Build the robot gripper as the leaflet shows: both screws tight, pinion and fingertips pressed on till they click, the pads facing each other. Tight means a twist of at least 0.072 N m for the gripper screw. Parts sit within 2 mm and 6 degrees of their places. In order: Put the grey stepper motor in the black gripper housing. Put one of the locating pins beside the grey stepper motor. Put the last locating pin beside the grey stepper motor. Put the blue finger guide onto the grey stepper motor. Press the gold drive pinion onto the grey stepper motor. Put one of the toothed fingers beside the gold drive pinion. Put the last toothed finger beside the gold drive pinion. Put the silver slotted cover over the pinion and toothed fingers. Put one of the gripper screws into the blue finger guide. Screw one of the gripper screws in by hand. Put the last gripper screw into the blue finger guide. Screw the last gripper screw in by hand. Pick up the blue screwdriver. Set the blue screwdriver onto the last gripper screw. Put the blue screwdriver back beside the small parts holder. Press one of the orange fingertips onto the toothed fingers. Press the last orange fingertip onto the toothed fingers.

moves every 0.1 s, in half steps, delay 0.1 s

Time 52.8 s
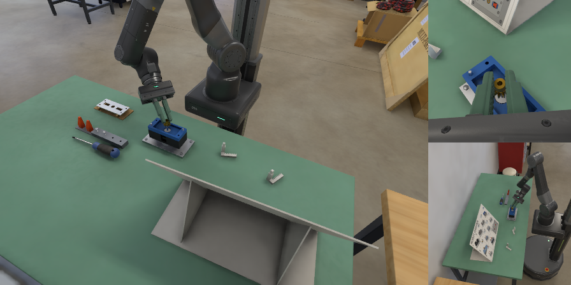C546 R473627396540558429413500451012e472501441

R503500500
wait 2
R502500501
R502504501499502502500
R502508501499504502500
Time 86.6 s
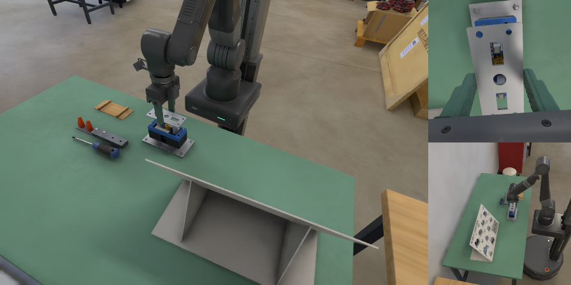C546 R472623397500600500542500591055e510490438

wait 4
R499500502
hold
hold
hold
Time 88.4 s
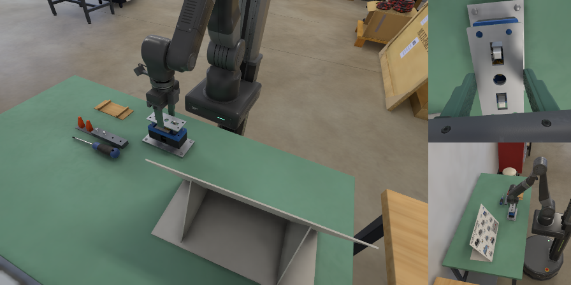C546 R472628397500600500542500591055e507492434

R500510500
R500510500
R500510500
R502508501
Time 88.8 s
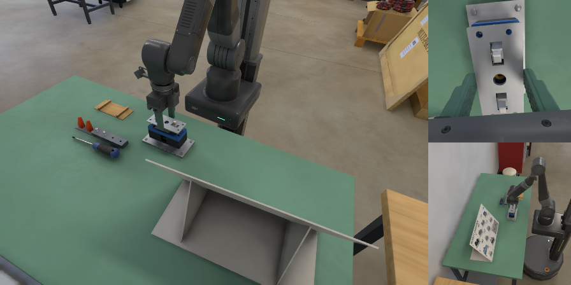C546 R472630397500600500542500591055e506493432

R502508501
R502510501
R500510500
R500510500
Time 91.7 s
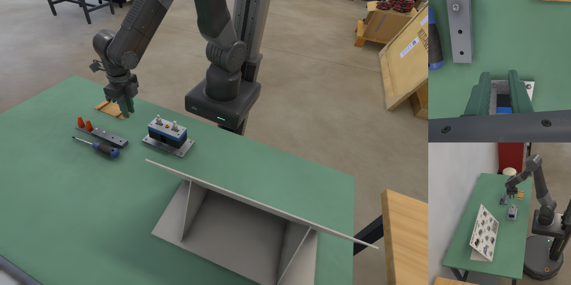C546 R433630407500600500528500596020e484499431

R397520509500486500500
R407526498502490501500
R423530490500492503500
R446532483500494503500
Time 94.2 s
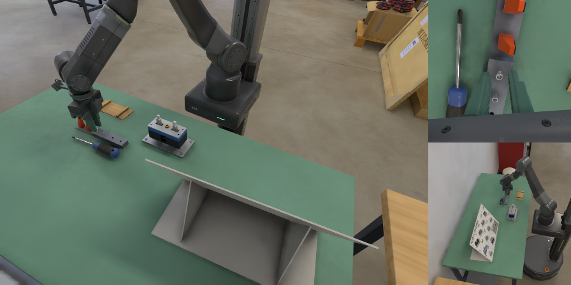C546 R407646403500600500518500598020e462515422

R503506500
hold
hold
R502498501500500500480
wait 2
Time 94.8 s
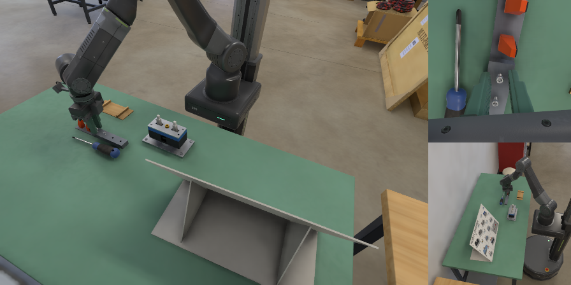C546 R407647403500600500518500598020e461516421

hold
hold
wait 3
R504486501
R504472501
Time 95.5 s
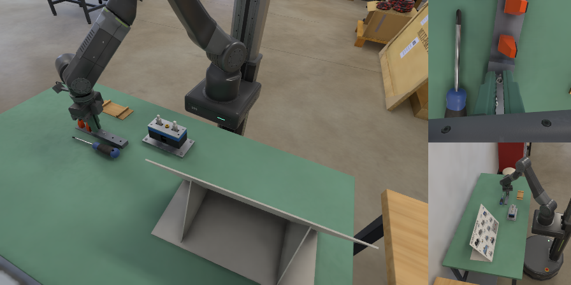C546 R407647403500600500518500598007e462515422

R509450502
R520432503
R551426505500498500500
R580430506
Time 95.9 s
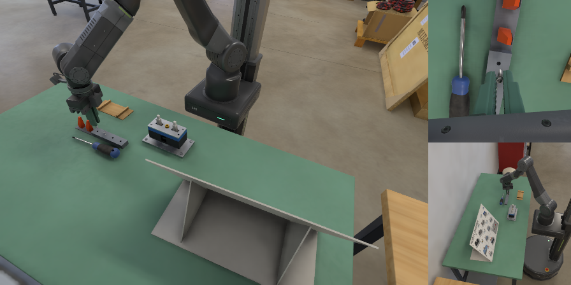C546 R410635403500600499517501598007e471507427

R600442506
R611458507500498500500
R616474508
R617484509501498498500
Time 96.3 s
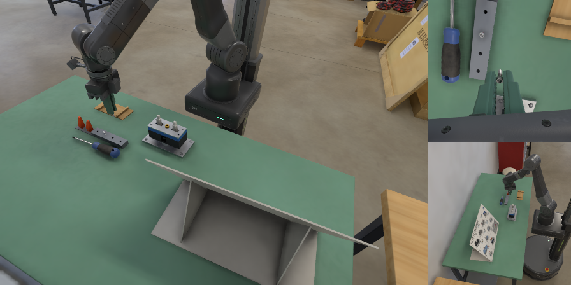C546 R432625404499600499516501599007e490496434

R610492509
R598500508500498497500
R580508506
R561512505
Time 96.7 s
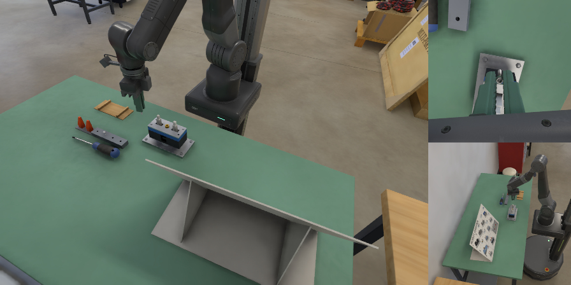C546 R454624406500600500515500599007e502491438

R538514503
R520514503
R509508502
hold
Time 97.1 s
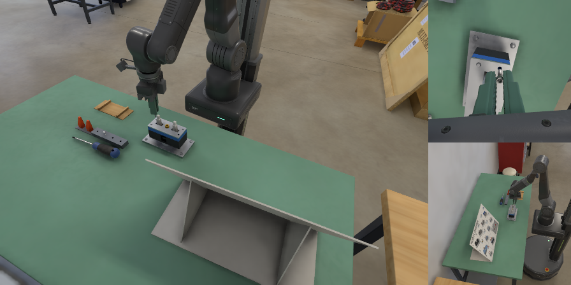C546 R462626406500600500515500599007e503491438

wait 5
R500500500
hold
R499500502
hold
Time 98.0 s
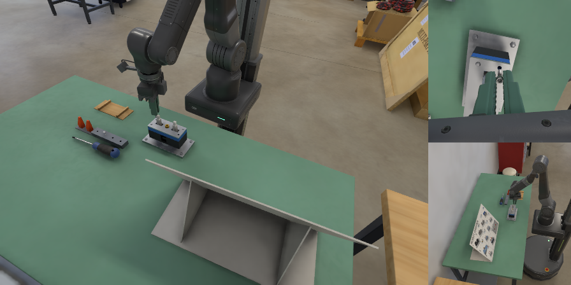C546 R462627406501600500515500599007e503491438

hold
hold
R503504500498500499500
R503508500497500498500
R500508500
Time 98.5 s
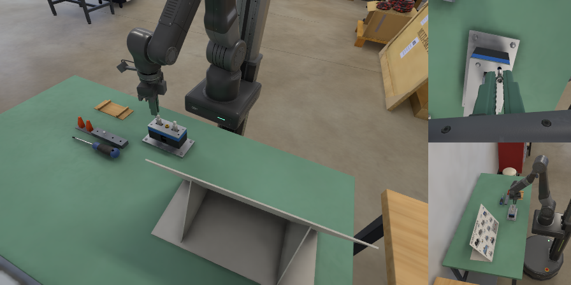C546 R462627406501600499515501599007e502492437

R500506500
R502504501
R502504501
R502504501
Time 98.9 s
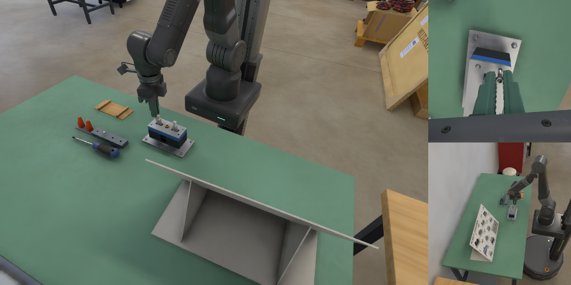C546 R462629406502600498515501599007e501492436

R500504500
R500504500
R502506501
R502508501
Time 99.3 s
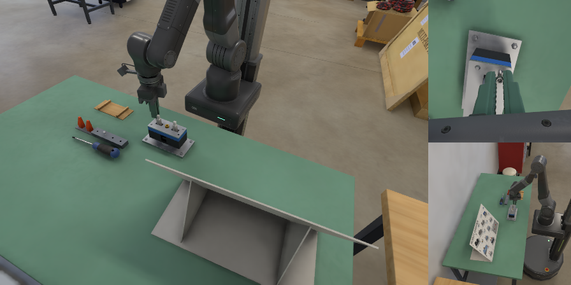C546 R461630406502600498515501599007e500493435

R502508501
R500510503
R500510503
R500510500
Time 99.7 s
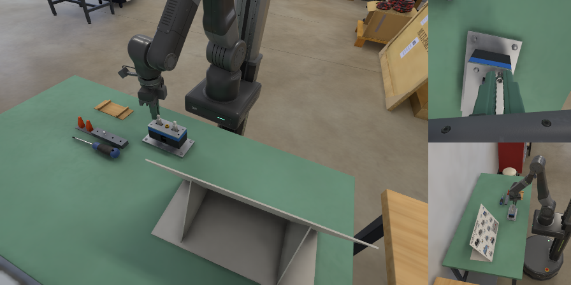C546 R461632406502600498515501599007e499493433

R500508500
R502506501
R502500501
hold
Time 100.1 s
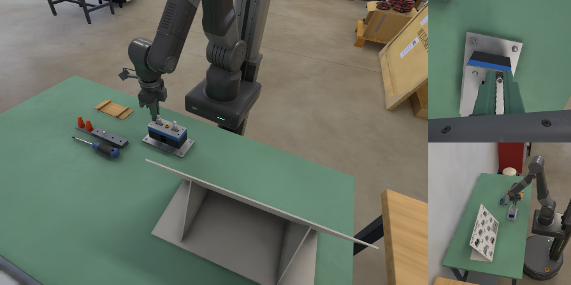C546 R461633406502600498515501599007e498494432

hold
hold
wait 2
R502500501500546500500
R502500501501592498500
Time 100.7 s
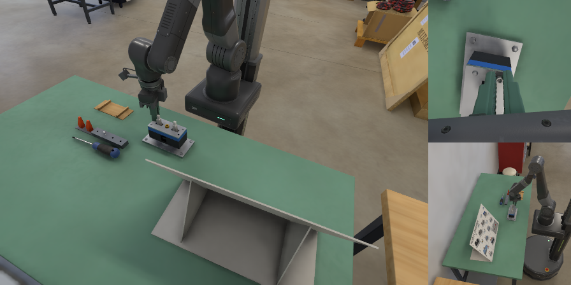C546 R461633406501600498528501596007e499494432

R502500501501610498500
R502500501503610500500
R502500501503610500500
R502500501503612500500
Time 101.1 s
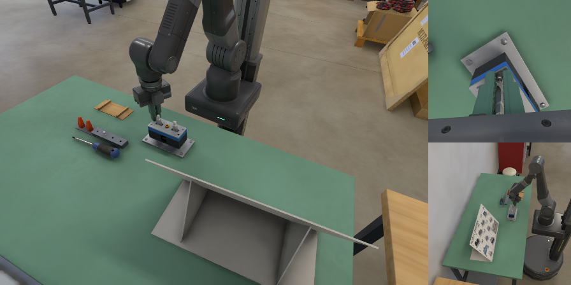C546 R461633406500600499589500545007e499494432

R502500501501612498500
R500500500500604500510
R500500500502566501505
hold
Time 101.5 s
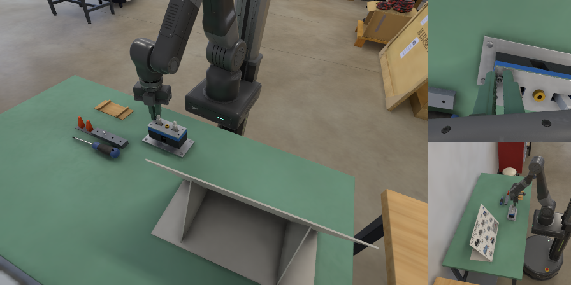C546 R462633406499600500597501477007e499494432

hold
hold
R502498501
hold
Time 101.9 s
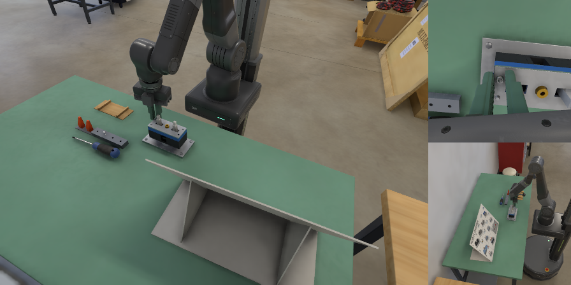C546 R461633406499600500597501476012e499494432

hold
hold
R500500500500454500500
R500500500500408500500
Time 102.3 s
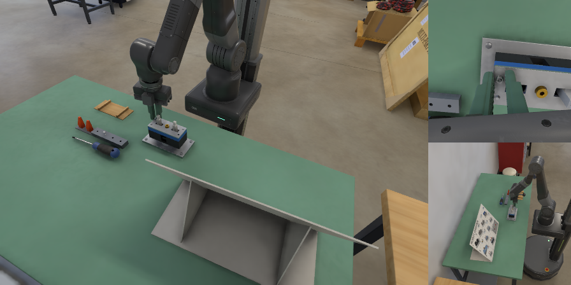C546 R461633406499600500599501489012e499494432

R502500501500390500500
R502500501500388500500
R502498501500388500500
R500498500500388500500
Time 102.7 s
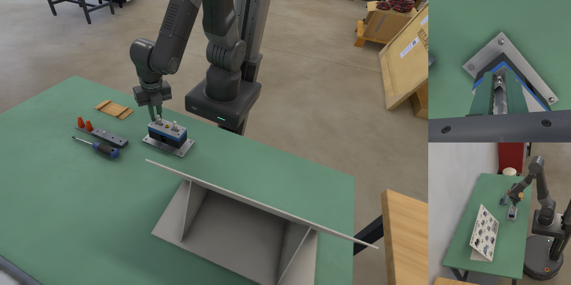C546 R462633406500600500575500566012e499494432

R500500500500388500500
R502500501500396500487
R502500501500436500500
R502498501499476502500
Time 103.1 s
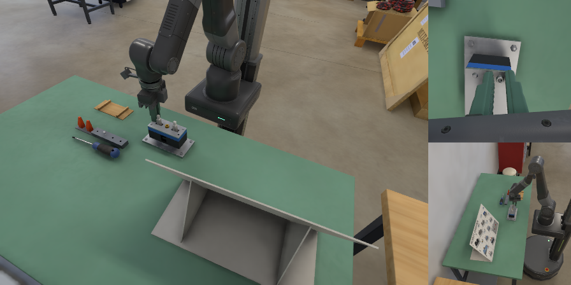C546 R462633406500600500516500599008e499494432

hold
R502500501500508500500
R502500501500548500500
R502500501500590500500
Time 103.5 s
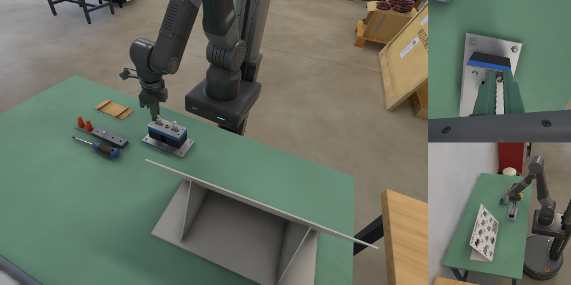C546 R462633406500600500528501596007e499494432

R502500501500608500500
R502500501500610500500
R502500501500612500500
R502500501498612499500
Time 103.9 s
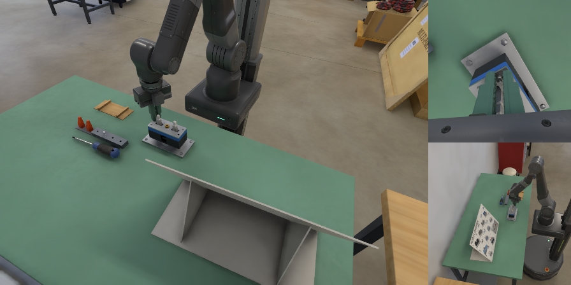C546 R462633406499600500589501545007e499494432

R502500501498612499500
R502500501500604500510
R502500501500566500505
hold
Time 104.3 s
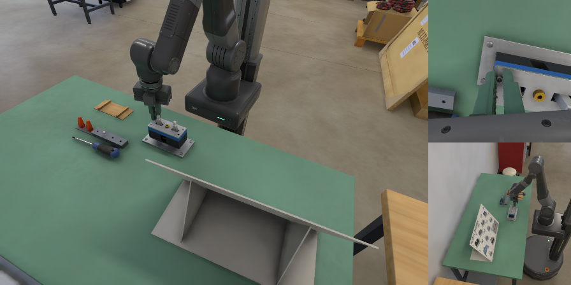C546 R462633406499600500597501477007e499494432

hold
hold
R500498500
R500498500500492500500
R500498500500454500500
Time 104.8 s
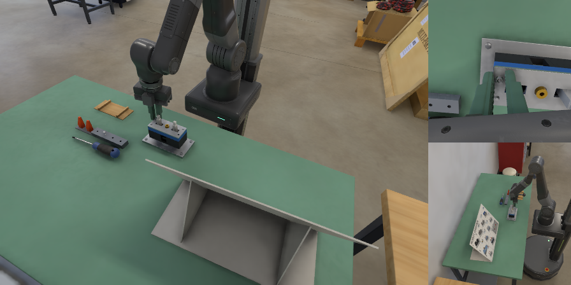C546 R462633406499600500597500477012e499494432

R502500501500412500500
R502500501500392500500
R502500501500388500500
R500498500500388500500
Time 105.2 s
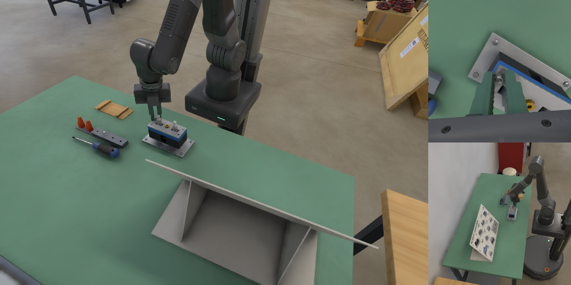C546 R462633406500600500592500540012e499494432

R500498500500388500500
R500498500500388500500
R502500501499396502487
R502500501499436502500
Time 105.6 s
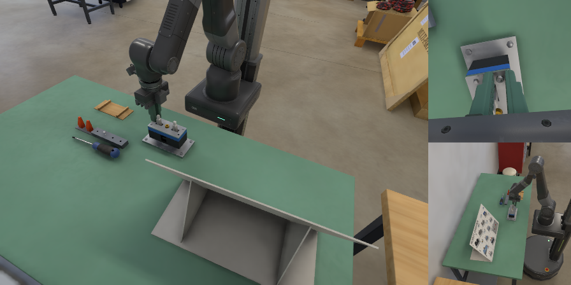C546 R461633406500600500533500595012e499494432

R502500501500476500500
hold
hold
hold
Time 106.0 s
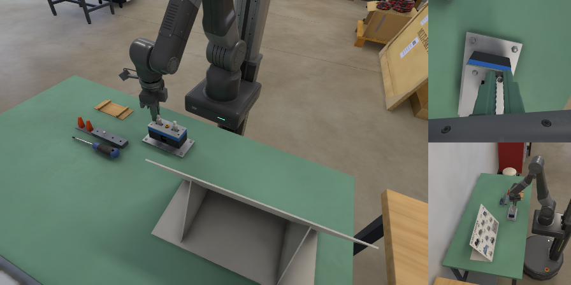C546 R462633406500600499513500599007e499494432

R500500500500508500500
R500500500500548500500
R500500500500588500500
R502500501500608500500
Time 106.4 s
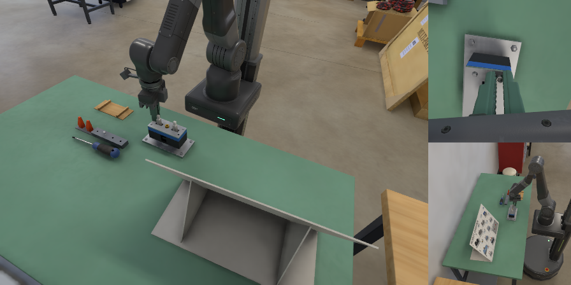C546 R462633406500600500537500593007e499494432

R502498501500612500500
R502498501500612500500
R502500501500612500500
R502498501500612500500
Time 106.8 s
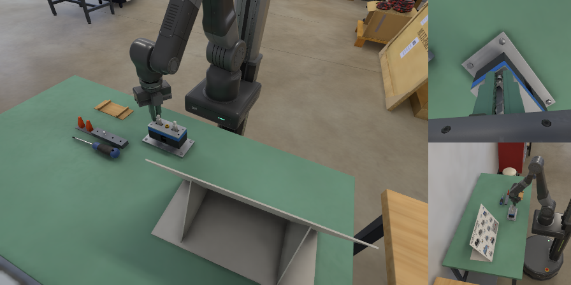C546 R462633406500600500594500535007e499494432

R502498501500604500510
R502498501500564500505
R502498501500522500500
R502498501500504500500
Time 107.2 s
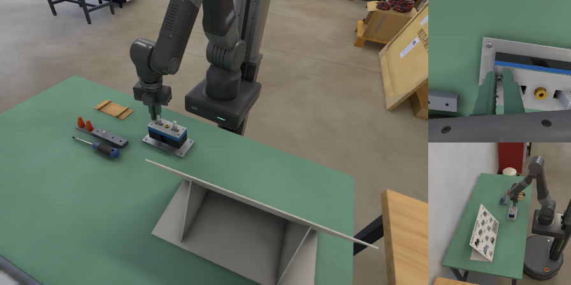C546 R462633406499600500597500476017e499494432

hold
R500500500
hold
hold
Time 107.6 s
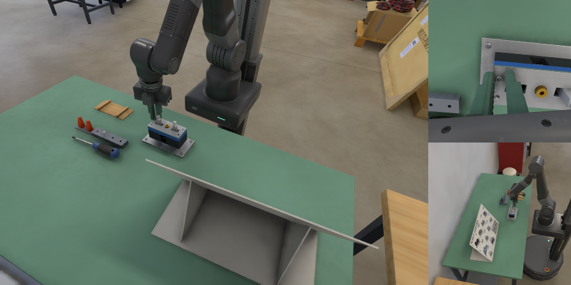C546 R462633406500600500597500476012e499494432

hold
R502500501500454500500
R502500501500406500500
R502500501500388500500
R499498502500388500500
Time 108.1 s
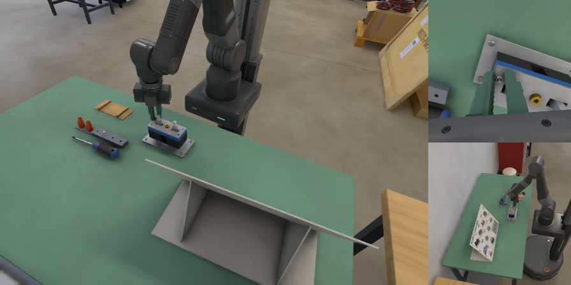C546 R462633406500600500598500520012e499494432

R499498502500388500500
R502500501500388500500
R502500501500388500500
R502500501500396500487
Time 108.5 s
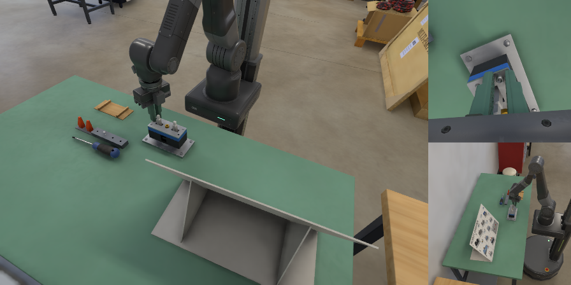C546 R462633406500600500551500586012e499494432

R500498500499436502500
R500498500499478502500
R502498501500496500500
R502500501
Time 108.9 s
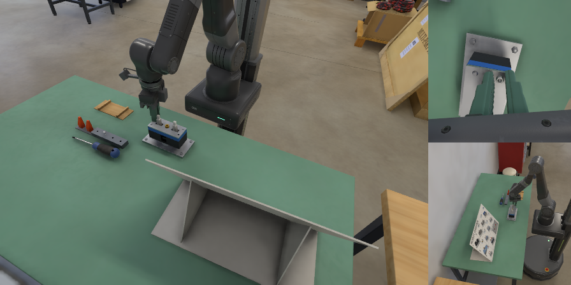C546 R461633406500600499514501599008e499494432

hold
R502500501500508500500
R502500501500548500500
R502500501500588500500
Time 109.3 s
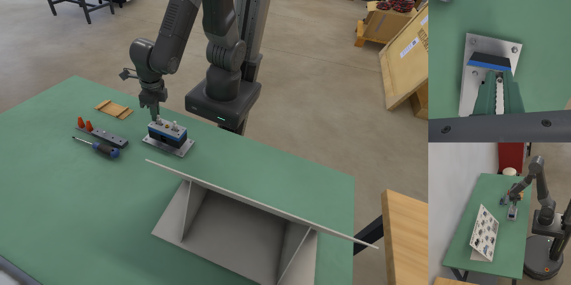C546 R461633406500600500520501598007e499494432

R502500501500608500500
R502500501500612500500
R502500501500612500500
R503500500498612499500
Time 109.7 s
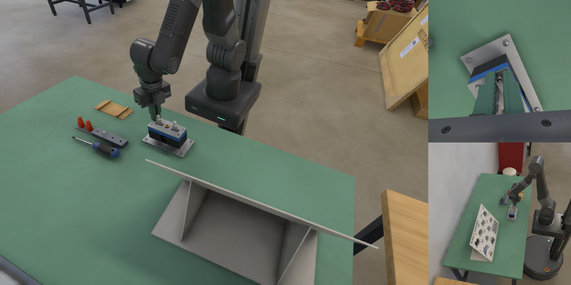C546 R461633406499600500584501554007e499494432

R503500500498612499500
R501500498500604500510
R500500500500564500505
R500500500498522499500
